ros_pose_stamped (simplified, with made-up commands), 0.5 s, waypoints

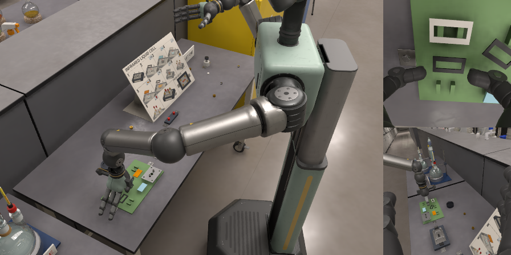R 401 -340 495, 66 74 -7, 74 -67 -5, 126, tips 0 -75 145, 23 74 147, 0 74 147, -23 74 147. L 615 228 18, 0 0 -100, -39 -92 0, 46, tips 0 32 129, 23 -103 129, 0 -31 130, -23 -103 129. Base. Camera 284 1030 1146, 6 -74 -67, -100 -8 0
right_pose: {position: {x: 0.4011, y: -0.3401, z: 0.4948}, orientation: {x: -0.674, y: -0.283, z: -0.616, w: 0.294}}
right_gripper: {position: 0.1261}
right_thumb: {thumb_x: 0.0000, thumb_y: -0.0753, thumb_z: 0.1451}
right_index: {index_x: 0.0230, index_y: 0.0736, index_z: 0.1467}
right_middle: {middle_x: 0.0000, middle_y: 0.0736, middle_z: 0.1467}
right_ring: {ring_x: -0.0230, ring_y: 0.0736, ring_z: 0.1467}
left_pose: {position: {x: 0.6154, y: 0.2281, z: 0.0183}, orientation: {x: -0.980, y: 0.201, z: 0.001, w: 0.001}}
left_gripper: {position: 0.0457}
left_thumb: {thumb_x: 0.0000, thumb_y: 0.0324, thumb_z: 0.1291}
left_index: {index_x: 0.0230, index_y: -0.1029, index_z: 0.1287}
left_middle: {middle_x: 0.0000, middle_y: -0.0310, middle_z: 0.1304}
left_ring: {ring_x: -0.0230, ring_y: -0.1029, ring_z: 0.1287}
base: {forward: 0.0000, left: 0.0000, turn_left: 0.000}

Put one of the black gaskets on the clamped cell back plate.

right_pose: {position: {x: 0.4011, y: -0.3402, z: 0.4948}, orientation: {x: -0.674, y: -0.283, z: -0.616, w: 0.294}}
left_pose: {position: {x: 0.6155, y: 0.2281, z: 0.0043}, orientation: {x: -0.980, y: 0.201, z: 0.001, w: 0.001}}
left_gripper: {position: 0.0460}
left_thumb: {thumb_x: 0.0000, thumb_y: 0.0325, thumb_z: 0.1294}
left_index: {index_x: 0.0230, index_y: -0.1029, index_z: 0.1286}
left_middle: {middle_x: 0.0000, middle_y: -0.0308, middle_z: 0.1306}
left_ring: {ring_x: -0.0230, ring_y: -0.1029, ring_z: 0.1285}
base: {forward: 0.0001, left: 0.0001, turn_left: 0.000}
